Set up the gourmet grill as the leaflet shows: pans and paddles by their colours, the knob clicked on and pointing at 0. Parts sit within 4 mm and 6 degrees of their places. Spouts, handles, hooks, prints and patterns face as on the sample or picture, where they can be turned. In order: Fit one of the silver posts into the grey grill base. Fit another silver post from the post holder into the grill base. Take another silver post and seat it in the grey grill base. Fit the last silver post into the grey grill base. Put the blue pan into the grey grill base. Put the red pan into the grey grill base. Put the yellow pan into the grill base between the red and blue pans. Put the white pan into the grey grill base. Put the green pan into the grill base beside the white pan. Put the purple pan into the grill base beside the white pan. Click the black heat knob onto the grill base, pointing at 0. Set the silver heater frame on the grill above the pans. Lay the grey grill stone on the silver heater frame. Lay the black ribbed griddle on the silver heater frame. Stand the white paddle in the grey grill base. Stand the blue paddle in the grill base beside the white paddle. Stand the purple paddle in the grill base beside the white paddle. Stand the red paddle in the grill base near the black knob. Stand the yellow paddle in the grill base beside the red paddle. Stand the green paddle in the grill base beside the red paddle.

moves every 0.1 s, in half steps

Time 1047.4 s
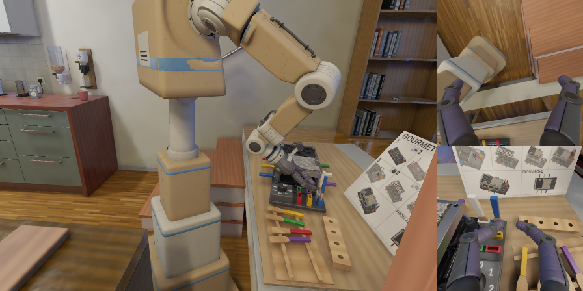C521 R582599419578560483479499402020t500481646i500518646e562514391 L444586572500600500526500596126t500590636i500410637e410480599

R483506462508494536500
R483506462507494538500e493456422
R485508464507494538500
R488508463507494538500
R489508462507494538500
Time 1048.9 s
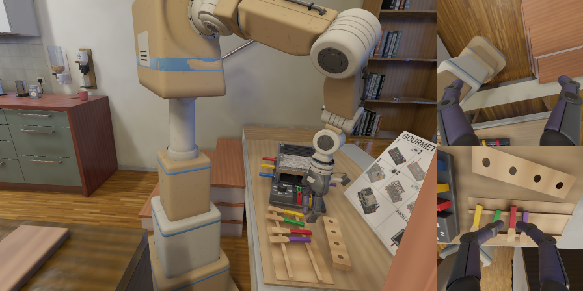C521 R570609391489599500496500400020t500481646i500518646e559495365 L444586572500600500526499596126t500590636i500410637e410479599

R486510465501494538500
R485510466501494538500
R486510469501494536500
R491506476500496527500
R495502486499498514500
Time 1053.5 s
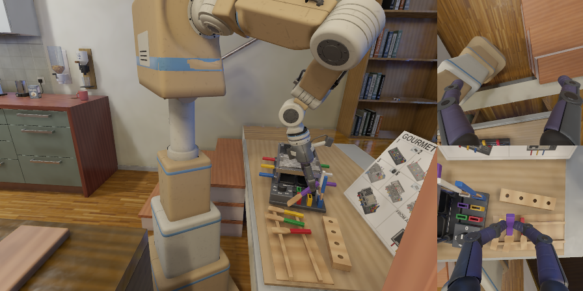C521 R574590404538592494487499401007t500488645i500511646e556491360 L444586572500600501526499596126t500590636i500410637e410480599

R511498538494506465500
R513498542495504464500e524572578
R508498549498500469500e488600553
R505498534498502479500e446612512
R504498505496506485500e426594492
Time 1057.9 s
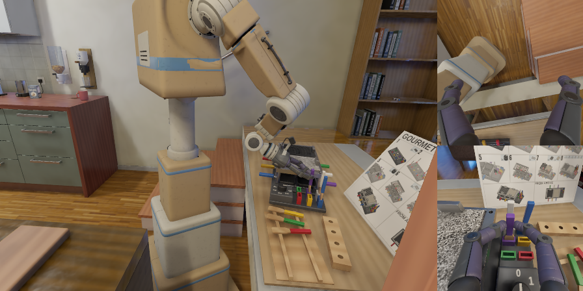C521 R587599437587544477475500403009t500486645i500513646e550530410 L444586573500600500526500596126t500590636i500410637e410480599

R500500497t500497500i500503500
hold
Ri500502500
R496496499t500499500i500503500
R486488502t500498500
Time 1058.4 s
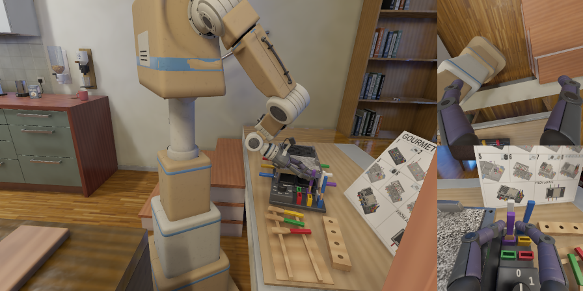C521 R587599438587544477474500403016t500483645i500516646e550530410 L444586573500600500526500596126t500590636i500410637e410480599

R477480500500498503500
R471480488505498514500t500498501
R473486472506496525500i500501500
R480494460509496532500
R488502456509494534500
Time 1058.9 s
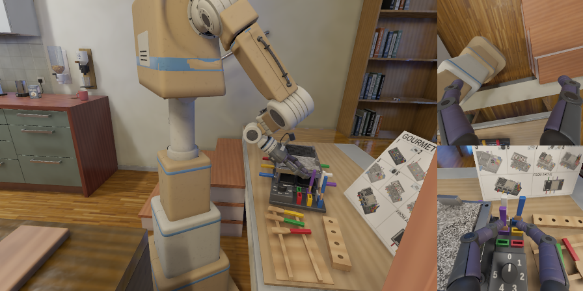C521 R580596434579558481477500403021t500481646i500518646e548530396 L444586572500600500526500596126t500590636i500410637e410480599

R491506456509494534500
R494508455509496534500
R494512455508496536500e552424457
R493512452507496538500e559406462
R494512448506496539500e547404458
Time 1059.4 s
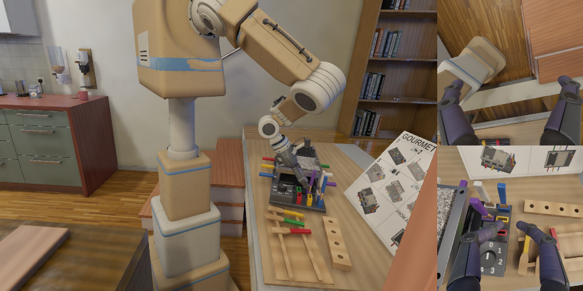C521 R578600423557581490482500402021t500481646i500519646e559514383 L444586573500600500526500596126t500590636i500410637e410480599

R496514449507496538500e522422451
R496514452507496538500e505440446
R496514455508494539500e496452449
R496512455507494538500
R496512455507494538500
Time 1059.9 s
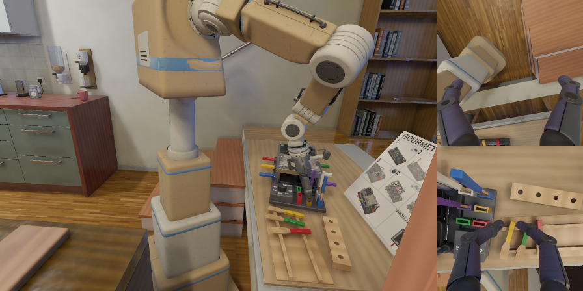C521 R576604411528596496486500401021t500481646i500519646e561499371 L444586572500600500526500596126t500590636i500410637e410479599

R496514455507496538500
R496514455505496536500
R495514454505496536500
R495514454504496538500
R495514456504494538500
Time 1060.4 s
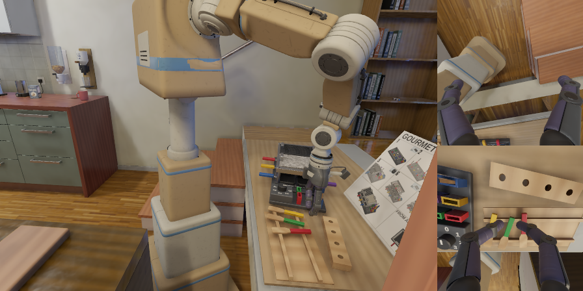C521 R575608399495600501490500401021t500481646i500519646e560496368 L444586572500600500526499596126t500590636i500410637e410479599

R494514458502494537500
R494514461503496532500
R496510469502498527500
R498504483501498516500
hold
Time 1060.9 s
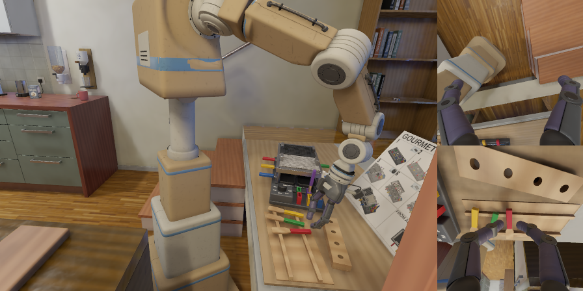C521 R574612390469595503493501400021t500481646i500519646e564501377 L444586572500600500526499596126t500590636i500410637e410479599

hold
hold
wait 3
R497498500
hold
R497496500
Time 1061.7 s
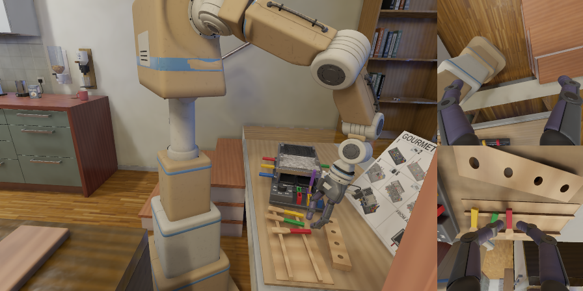C521 R573612390469595502494500400021t500481646i500519646e564501378 L444586572500600500526499596126t500590636i500410637e410479599

hold
R497500500
R498510503500496500500
R498522506500492497500
R498532503500492497500
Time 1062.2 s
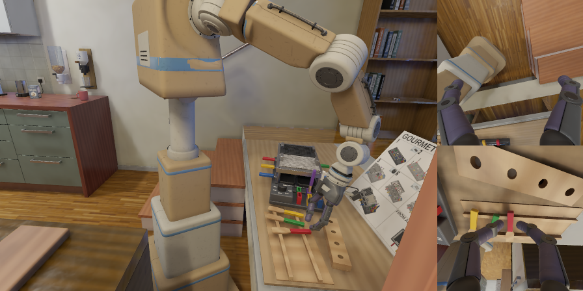C521 R573615391470595501497500400021t500481646i500519646e564503379 L444586572500600500526499596126t500590636i500410637e410479599

R497536500
R498528499500500500500
R498518499t500505500i500496500
R498510499
R498504499t500505500i500496500
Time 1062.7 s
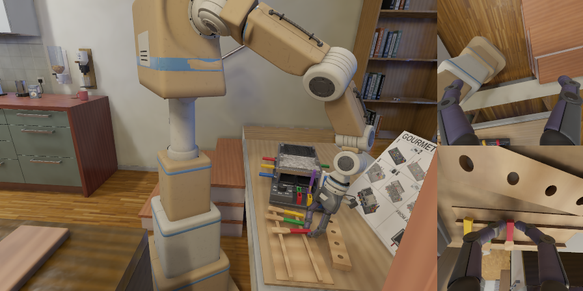C521 R573621391469595501498500400014t500485646i500516646e563509385 L444586572500600500526499596126t500590636i500410637e410479599

Rt500505500i500495500
hold
Rt500504498i500495498
Rt500512494i500482492
R498496499t500519490i500473485
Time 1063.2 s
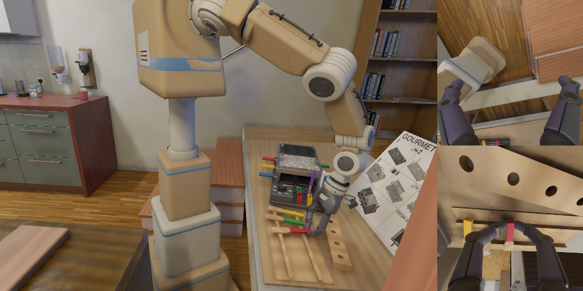C521 R573621391470595501498500400008t500488646i500513646e563509385 L444586572500600500526500596126t500590636i500410637e410479599

R498484499t500518491i500474486
R498468499t500519491i500472486
R498444499t500520490i500471484
R498422499i500470484
R497412498
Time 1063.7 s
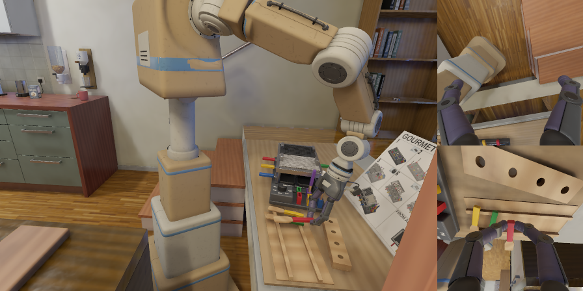C521 R574608391470595501498500400007t500489645i500513646e564500377 L444586572500600500526499596126t500590636i500410637e410479599

R496414499
R497426500
R498440499
R498458499
R497474500
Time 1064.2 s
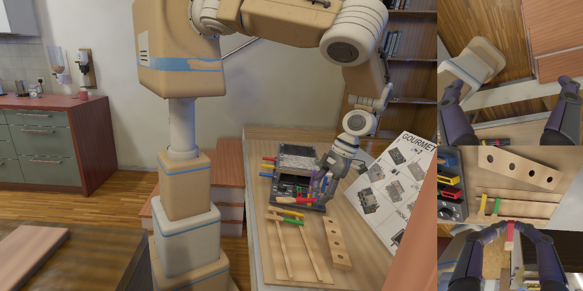C521 R573593391470595501498500400007t500489645i500513646e563489368 L444586572500600500526499596126t500590636i500410637e410479599

hold
R498496499
R498498499
Rt500519490i500471484
hold
B497503507
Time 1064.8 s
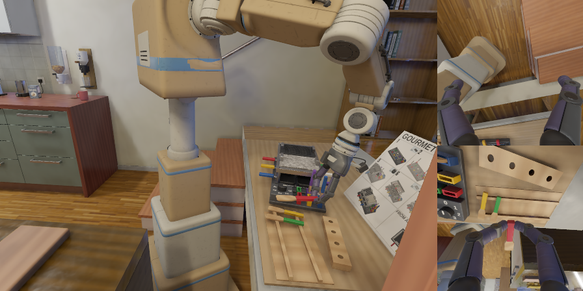C521 R573592391470595501498500400007t500489645i500513646e563488368 L444586572500600500526499596126t500590636i500410637e410479599

B492508521
B486513536
B481518548
B475522561
B472525568
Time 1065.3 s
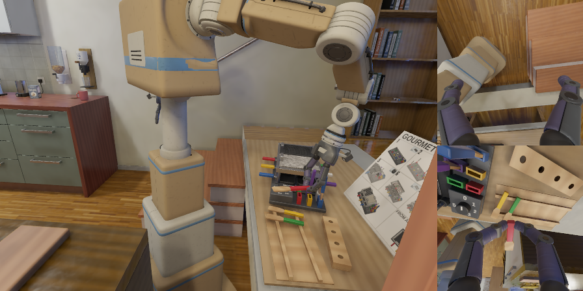C521 R573592410470595496512500401007t500489645i500513646e565488385 L419585571500600501513499599126t500590636i500410637e381479592

B470527574
B470527575
B469526575
B472524568
B476522560
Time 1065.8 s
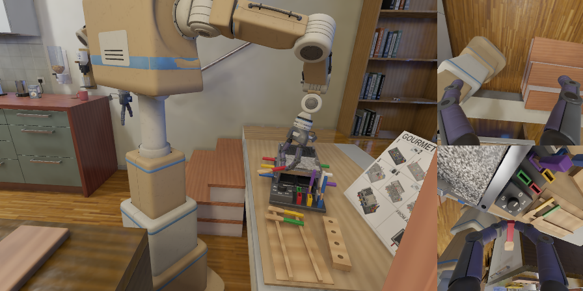C521 R563592443472595488538500407007t500489645i500513646e563488418 L373586559500600500486500599126t500590636i500410637e331479569

B480519550
B485514537
B491508522
hold
hold
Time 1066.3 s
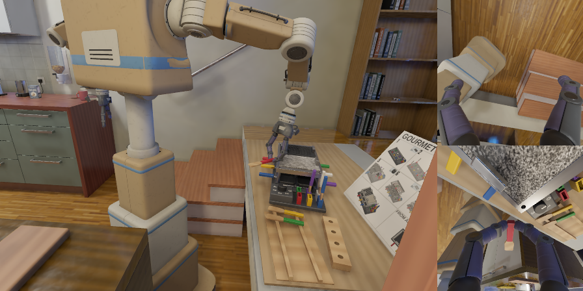C521 R557592457474595485548500412007t500489645i500513646e559489432 L354586549500600501475500597126t500590636i500410637e312480556

hold
hold
hold
hold
hold
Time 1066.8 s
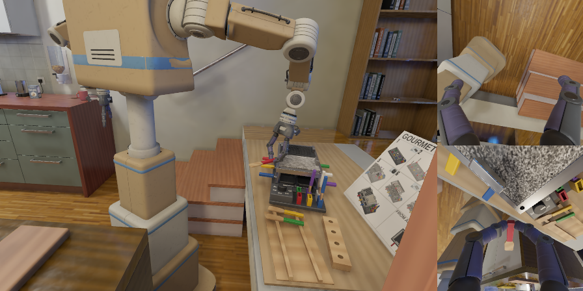C521 R557592457473595485548500412007t500489645i500513646e559488432 L355586549500600501475499597126t500590636i500410637e312479555

hold
hold
hold
hold
Re503488510
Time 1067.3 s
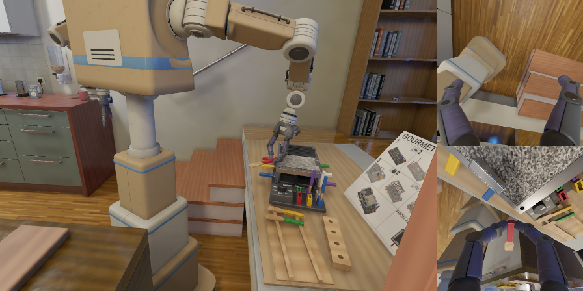C521 R557592457473595485548500412007t500489645i500513646e559489432 L355586549500600501475499597126t500590636i500410637e312479556

R497496498501502498500
R497486498506506489500
R498476493509510482500
R499468492512514474500
R500464490514516471500
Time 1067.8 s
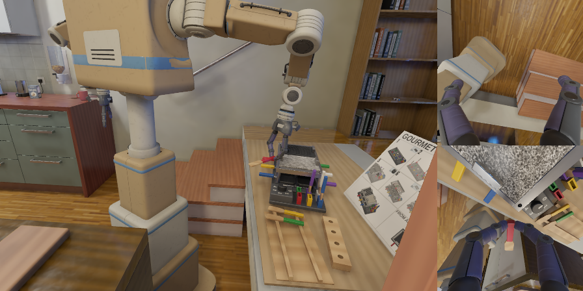C521 R557589457484598492542500409007t500489645i500513646e559484423 L355586549500600501475499597126t500590636i500410637e312479555

R503464490514516468500
R505466486512516467500
R506470485512516467500
R508474479511518466500
R509478474510518467500
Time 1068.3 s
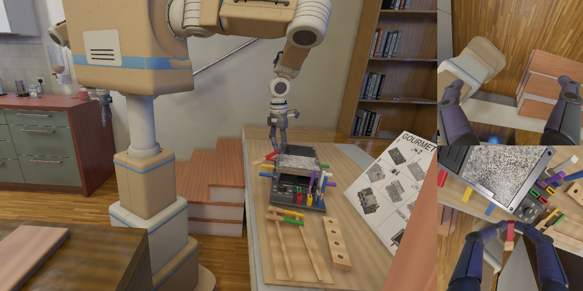C521 R560581453514599504528500404007t500489645i500513646e555480407 L355586549500600500475499597126t500590636i500410637e312480556

R513482472508518466500
R514486471506516465500
R514490471506516465500
R513494472506516465500
R516496472504516465500
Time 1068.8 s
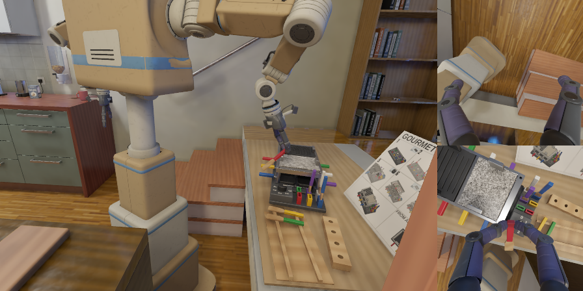C521 R564578447544589506513500401007t500489645i500513646e552480401 L355586549500600500475499597126t500590636i500410637e312480556

R516498472504516465500
R512502474502516467500
R503504480501514476500e521512546
R508498483500510480500e529504564
R517492488500506480500e520500553 L498498499
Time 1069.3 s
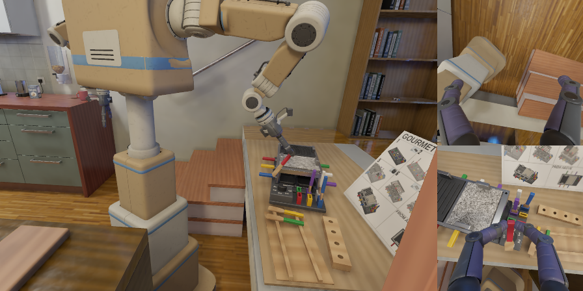C521 R568578441566575500500500400007t500489645i500513646e555482408 L355586549500600501475499597126t500590636i500410637e312480556

R514498485498506483500e508514523
R510502480499508482500e497526510
R512502474499512474500e498538513
R515506474497516468500e497548520
R516510475496518465500e493558520
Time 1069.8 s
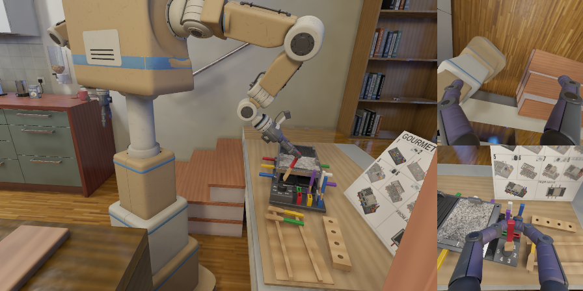C521 R572578436580560492490500400007t500489645i500513646e556490414 L354586549500600501475499597126t500590636i500410637e312479556

R516514475495516464500e487566520
R512518477494516465500e484568525
R509520482493516470500
R504520488494512475500
R500514493498508483500
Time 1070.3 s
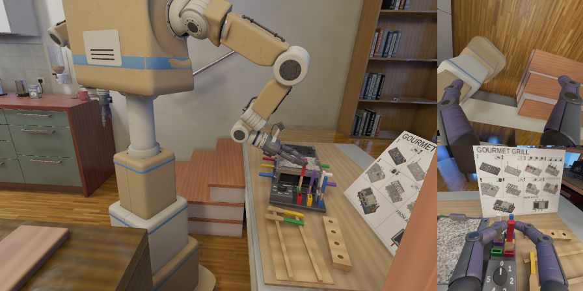C521 R576583431591534477476499403007t500489645i500513646e552506420 L355586549500600500475499597126t500590636i500410637e312480556

R500508497
R500504497
Ri500470483
hold
R498498499
hold
R498500499
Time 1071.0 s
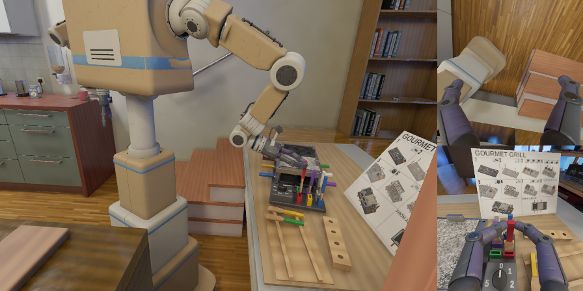C521 R576584430592531476474500403007t500489645i500513646e551509421 L355586549500600500475499597126t500590636i500410637e312480556

R497504500497500500500
R497508500
R498510499
R498512499
R498512499
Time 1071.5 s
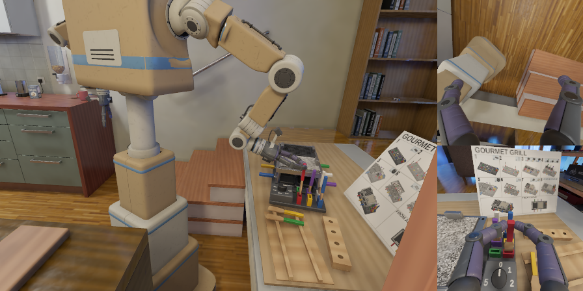C521 R576587431592531475474499403007t500489645i500513646e550511422 L355586549500600500475500597126t500590636i500410637e312480556

R498510499
hold
hold
hold
R500510497
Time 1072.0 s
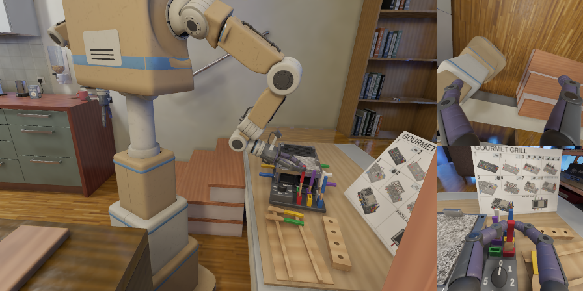C521 R576588431592531475474499403007t500489645i500513646e549512422 L355586549500600500475499597126t500590636i500410637e312480556

R500522497
R498526499
R498524499t500514493i500477488
R498518499t500505498i500492497
R500510497t500499500i500501500
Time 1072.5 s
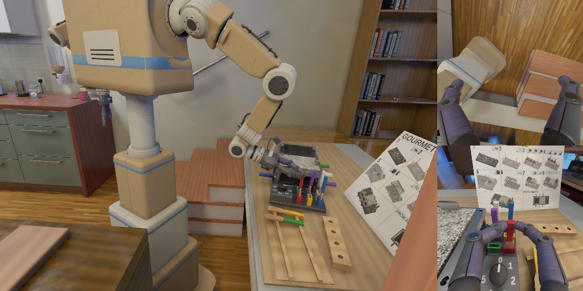C521 R576594431592531475474499403008t500488645i500513646e546517424 L355586549500600500475500597126t500590636i500410637e312480556

R500504497t500497500i500503500
Rt500496500i500504500
hold
R498498499t500497500i500501500
Rt500497500i500501500
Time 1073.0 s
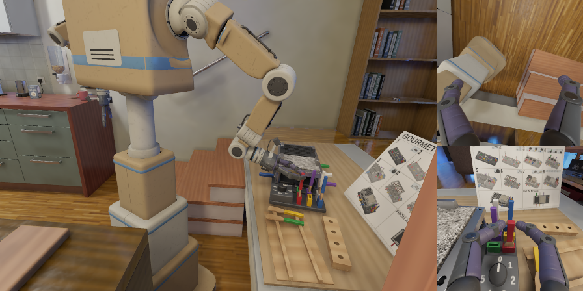C521 R576595431592531475474499403017t500483646i500517646e546517424 L355586549500600500475500597126t500590636i500410637e312480556

hold
Re496504489
hold
Re488510486
hold
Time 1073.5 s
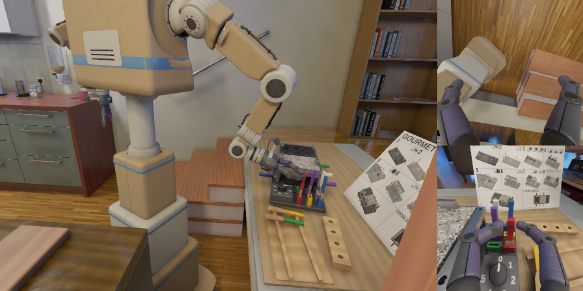C521 R576595431592531475474499403020t500481646i500518646e545518422 L355586549500600501475499597126t500590636i500410637e312480555

Re486516489
Re482518491
R493494500
R480484503
R471476506501502508500
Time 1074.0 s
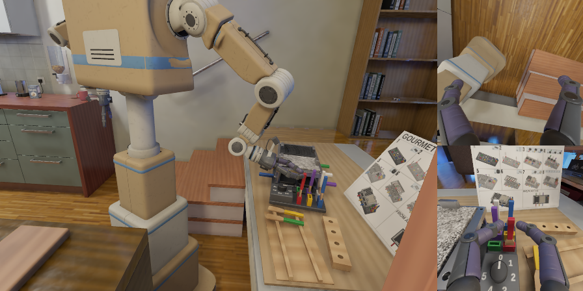C521 R574594431592531475474499403020t500481646i500518646e542521419 L355586549500600500475499597126t500590636i500410637e312479556

R469472504504502521500
R477468498508502529500
R491470486510504533500
R503474472511504536500
R510484463511502536500
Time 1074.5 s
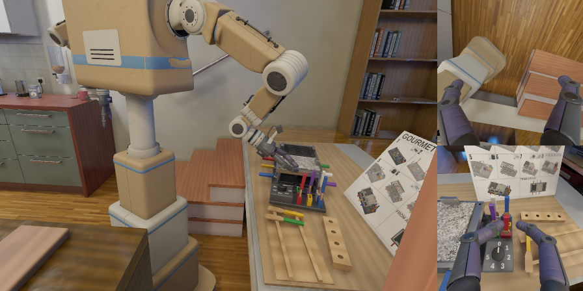C521 R569588429580555475471498404020t500481646i500518646e545507405 L354586549500600500475500597126t500590636i500410637e312479556

R512490457512502534500
R512492457514502535500e507412458
R511496458512502537500e510412473
R511502458511502536500
R513510462512504534500
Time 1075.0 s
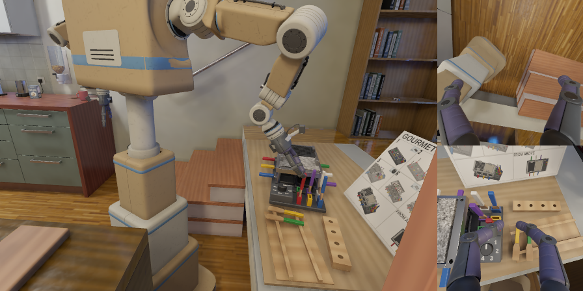C521 R572587419558579481470499405020t500481646i500518646e549484397 L355585549500600501475499597126t500590636i500410637e312480556

R511520466512504537500
R508526469512504537500
R506530475512504537500
R506534479512502537500
R504536485514502535500
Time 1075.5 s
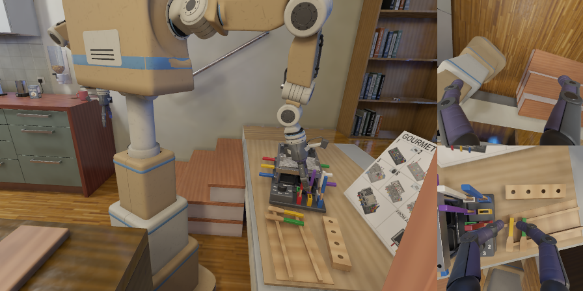C521 R574595412529595489468499405020t500481646i500518646e551475399 L355586549500600500475500597126t500590636i500410637e312480556

R504538488514504535500
R503540492515504536500
R503540492514502535500
R503540492514502535500
R501536496513504532500
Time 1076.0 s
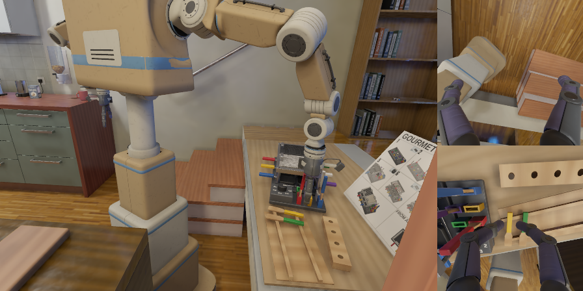C521 R575606410497600500466499406020t500481646i500518646e548490397 L355585549500600501475499597126t500590636i500410637e312480556

R498534496511504528500
R497522500507502520500
R498506503
hold
hold
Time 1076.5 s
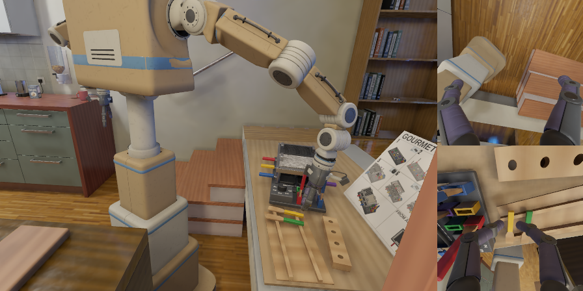C521 R575612410482598507464500407020t500481646i500518646e548504406 L355585549500600501475499597126t500590636i500410637e312480556

hold
R500498497
R500500497
R498512496
R496524495502500501500
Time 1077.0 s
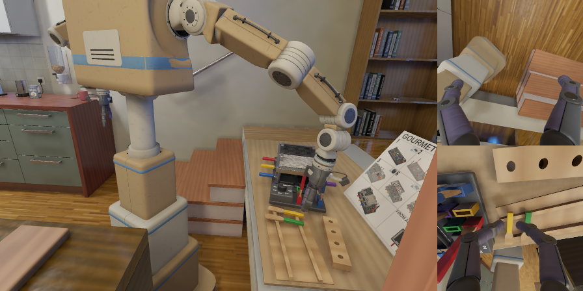C521 R575613410482598506464500407020t500481646i500518646e547506407 L355585549500600501475499597126t500590636i500410637e312480556

R495534496
R498534499
R500528500
R503518500t500504500i500496500
R500510497
